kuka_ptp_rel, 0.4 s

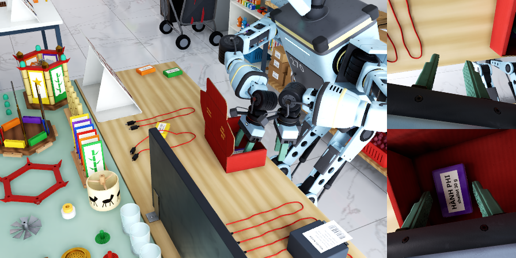R joints 109 -15 -101 77 64 -83 101, 455 162 41, 34 -3 -94, -7 -100 0, 66. L joints 125 75 -97 124 91 -87 31, 414 349 150, 5 -2 -100, -30 -95 1, 40. Torso joints 410. Base. Camera 1075 1281 987, -30 -77 -56, -94 35 1

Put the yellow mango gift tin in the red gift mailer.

R: PTP_REL {A1 6.50, A2 1.08, A3 5.57, A4 5.08, A5 5.25, A6 -5.75, A7 1.06}
L: PTP_REL {A1 0.07, A2 -0.02, A3 0.06, A4 -0.04, A5 0.06, A6 -0.07, A7 -0.01}
